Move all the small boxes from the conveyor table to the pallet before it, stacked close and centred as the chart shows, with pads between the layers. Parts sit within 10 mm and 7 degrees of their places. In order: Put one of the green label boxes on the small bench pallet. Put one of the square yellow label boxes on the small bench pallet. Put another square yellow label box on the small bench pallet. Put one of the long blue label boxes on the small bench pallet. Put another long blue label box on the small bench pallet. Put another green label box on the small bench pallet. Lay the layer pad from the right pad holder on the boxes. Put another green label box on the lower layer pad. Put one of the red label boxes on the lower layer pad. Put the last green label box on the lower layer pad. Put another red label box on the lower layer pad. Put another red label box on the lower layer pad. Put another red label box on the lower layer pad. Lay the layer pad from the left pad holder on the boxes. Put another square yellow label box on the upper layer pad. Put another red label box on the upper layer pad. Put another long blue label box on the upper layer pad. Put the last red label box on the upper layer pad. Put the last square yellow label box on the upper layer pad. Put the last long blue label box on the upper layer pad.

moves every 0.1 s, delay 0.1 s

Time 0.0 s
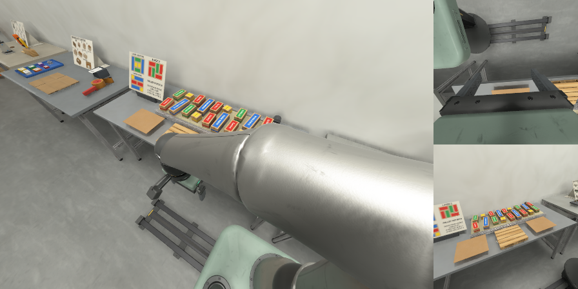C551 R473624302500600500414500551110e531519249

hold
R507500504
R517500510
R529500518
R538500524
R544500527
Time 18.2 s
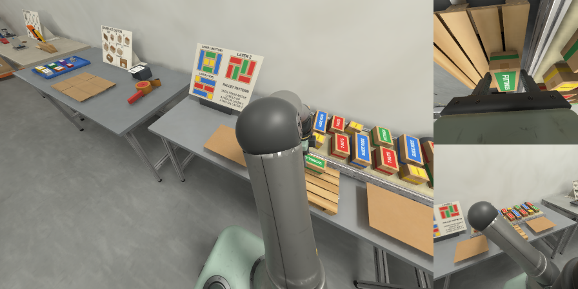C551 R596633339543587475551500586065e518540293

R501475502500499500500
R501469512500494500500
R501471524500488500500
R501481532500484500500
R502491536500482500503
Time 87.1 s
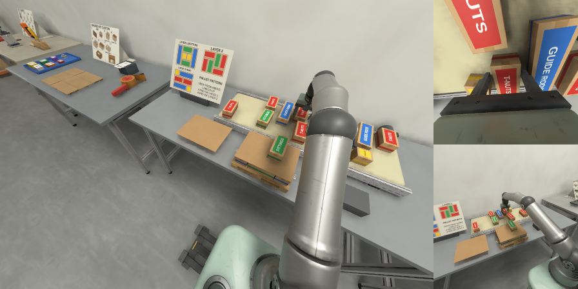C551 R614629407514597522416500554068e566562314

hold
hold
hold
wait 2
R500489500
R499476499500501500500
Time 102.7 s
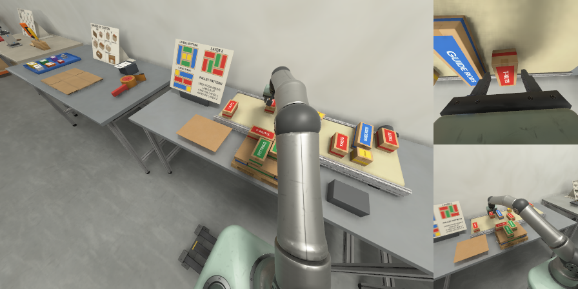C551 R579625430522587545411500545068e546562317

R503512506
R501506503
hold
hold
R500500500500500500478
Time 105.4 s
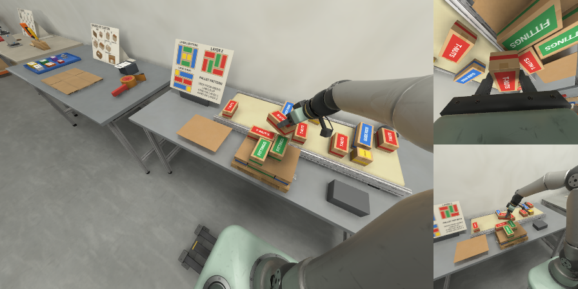C551 R569605361475586544413501451055e553520257

R494500452499481500500
R494501451500481500500
R495502452500481501500
R495502452499482501500
R495502454499483500500
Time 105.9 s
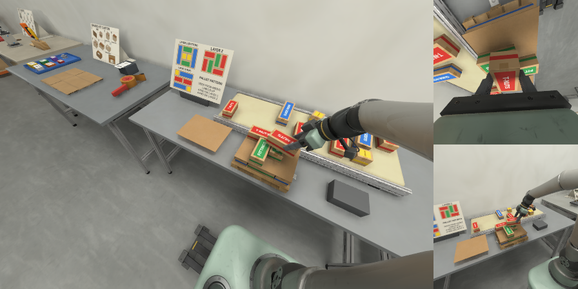C551 R566606334461586533436500423055e547518243

R496502464500486500500
R498501477500490501500
R499500489499495501500
hold
hold
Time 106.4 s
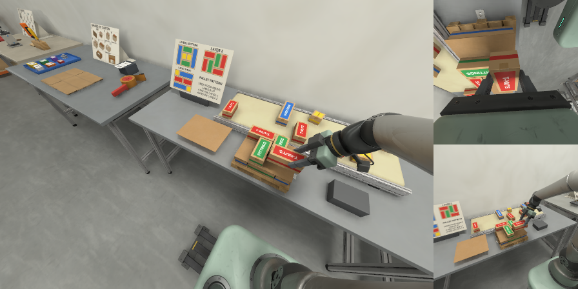C551 R564606323457586526449500414055e544518239

R501500500
R501501500
R500508500500501500500
R500517500
R500525500
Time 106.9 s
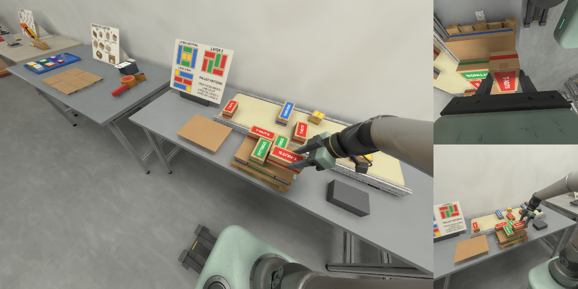C551 R565610323457586526448500414055e545518241

R501528500
R500523500
R500514500
R500507500
R500502500500500500510
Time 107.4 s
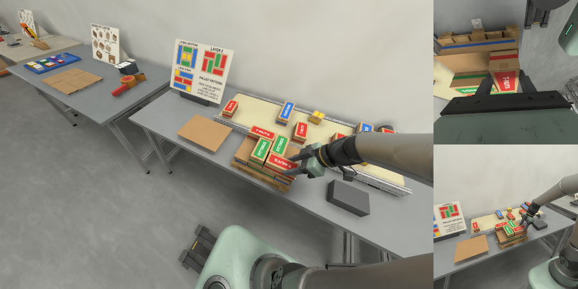C551 R565621323457586526448500414055e549518246

R500500500500500500509
hold
hold
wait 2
R500488500
R501476501500501500500
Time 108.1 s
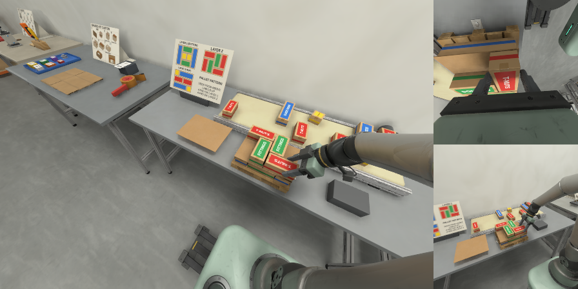C551 R565619323457586526448500414064e548518244

R505472507498506499500
R510476515496511499500
R513486520495514498500
R515497522494516498504
R515502523493517499500
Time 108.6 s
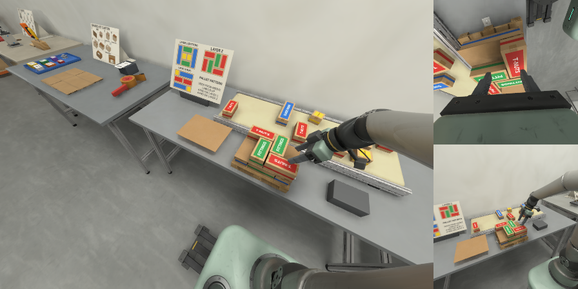C551 R570609331465590527431495428068e548518245

R516503523494517498500
R516503523494516498500
R515502523494516498500
R516502523494517498500
R516502522494517498500
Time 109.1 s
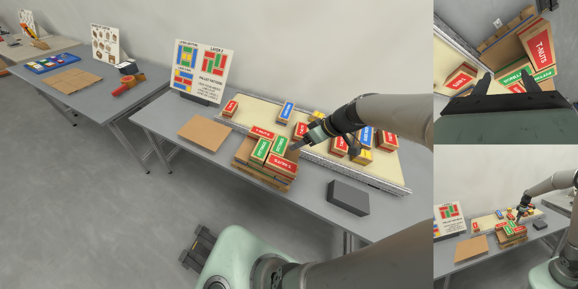C551 R579610344477594525412490454068e554520255

R516503523494517498500
R515502523494517498500
R515502522494517498500
R516502522494517498500
R515503522493517498500
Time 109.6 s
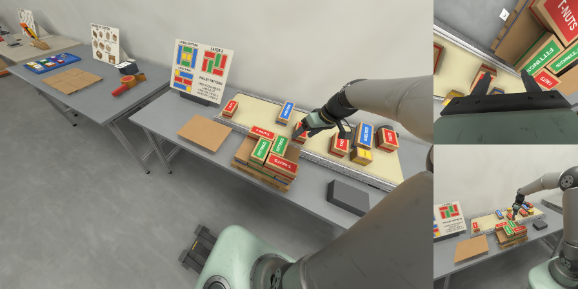C551 R588612356487597519401490487068e560524268

R515505522493517498500
R515507521494517497500
R515509521494516497500
R515510522494516498500
R516511522494517498500
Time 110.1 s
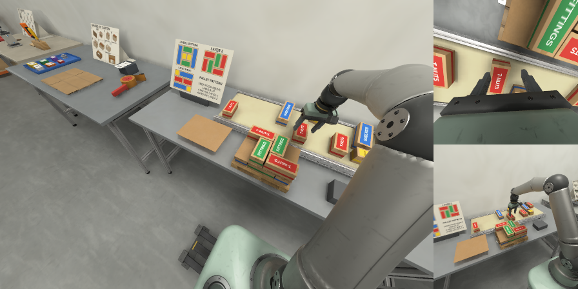C551 R597616369496600509402494520068e563532284

R514510521494517498500
R513510519495515498500
R510508515496511499500
R507505510497508499500
R503502505
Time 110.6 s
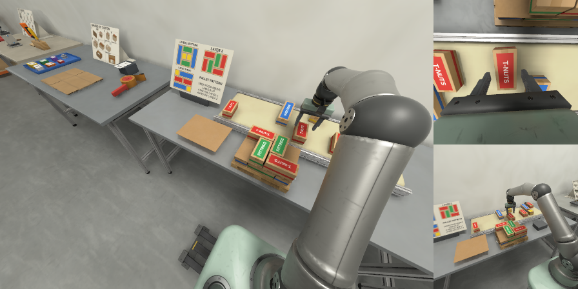C551 R603620378500600500411500545068e566543298

R501500502500501500500
hold
hold
hold
hold
R500511500
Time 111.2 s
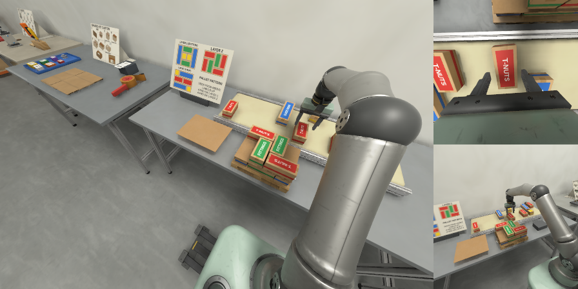C551 R603620378500600500411500546068e566543298

R500521500
R500522500
R499517499
R500511500
hold
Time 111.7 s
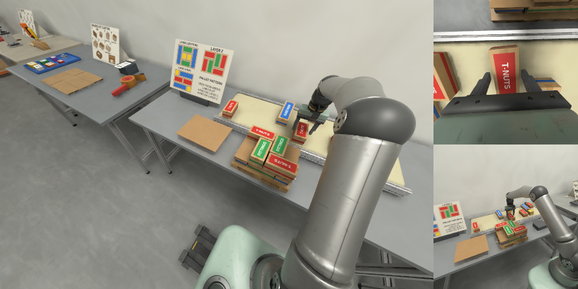C551 R603630378500600500411500546068e567545300

R500500500
R500499500501500500478
R500500500
hold
hold
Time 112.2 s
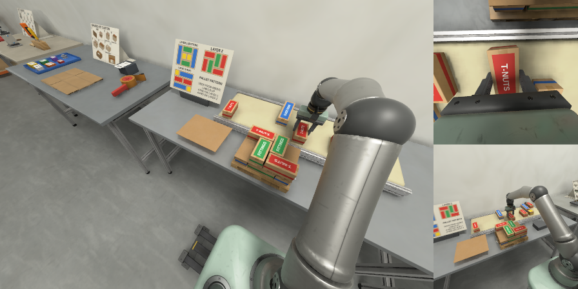C551 R603630378500600500411500546055e567545300

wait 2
R499489499
R498478496
R491472484500501500500
R483474471
R479477462500502500500
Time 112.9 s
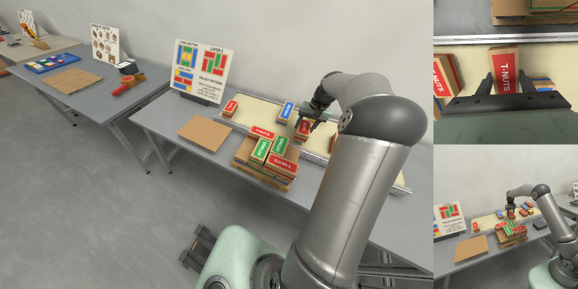C551 R600621373500600500411500546055e563537291

R478481459
R477482458499502500500
R476482458499502500500
R477483458499502500500
R478484461499502500500
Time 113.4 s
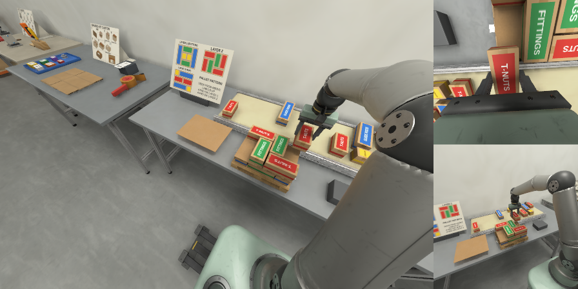C551 R588611350500600501413500549055e553523268

R483491471499502500500
R490498481
R496501491
hold
hold
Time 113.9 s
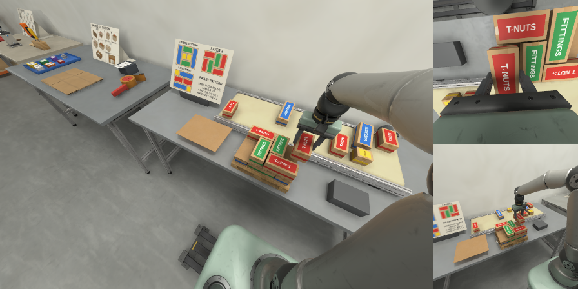C551 R581608339501600500414501551055e550520259

hold
hold
R500509500
R500519500
R500525501501500501500
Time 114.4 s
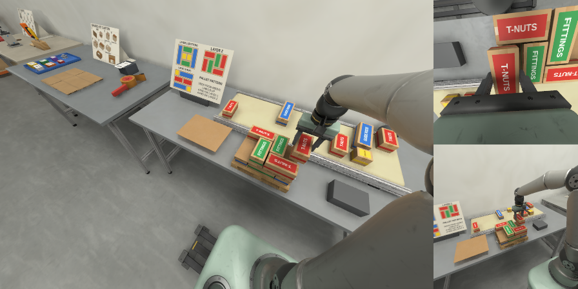C551 R581614339500600500414500551055e551521260

R500527500
R500522500
R500513500
R500505500
R500502500500500500510
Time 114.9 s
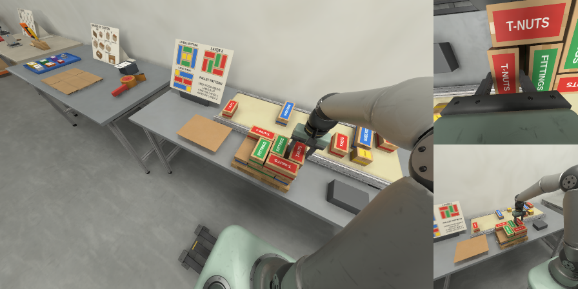C551 R581622339500600500414499551055e552522264

R500500500500500500505
hold
hold
hold
hold
R500499500502500503500
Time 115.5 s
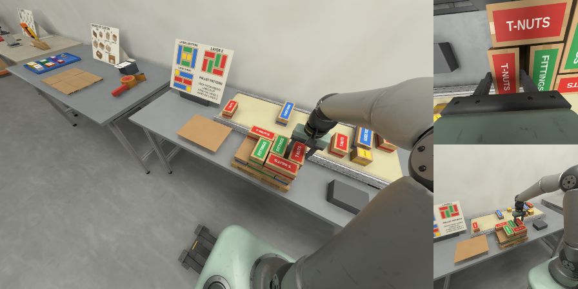C551 R581622339500600501414499551060e552522264

R500498500504500507500
R500496499506500510500
R500494499507500512500
R501494500508500513500
R501495501507500512500
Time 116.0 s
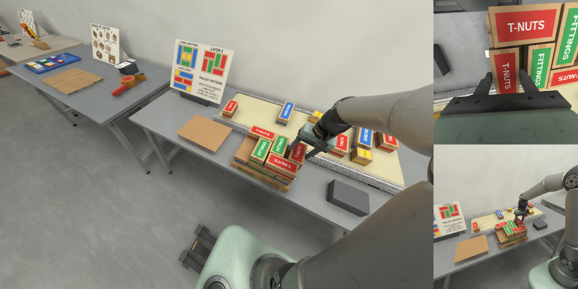C551 R581620339480597512417477550060e554521261

R497496502504500508500
R493498503502500503500
R492500504501500501500
R494500504
R497501503
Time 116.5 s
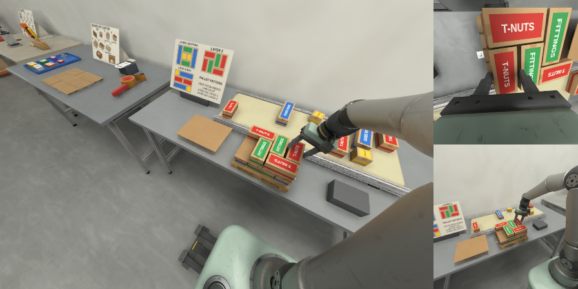C551 R578619341473595516419469549060e555521261

hold
hold
R501488499
R501477500
R494476508501500498500
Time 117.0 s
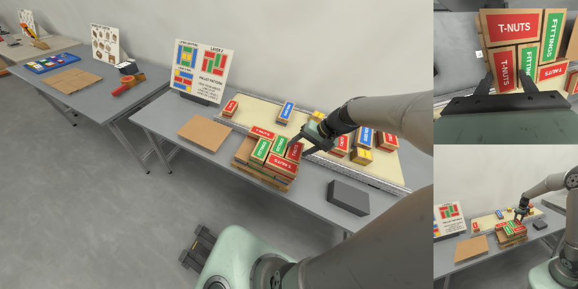C551 R579614341473595516419469549060e554521259

R485481520501500497500
R476489531502500495500
R472498539503500493508
R468501542504499493500
R468501542504499493500
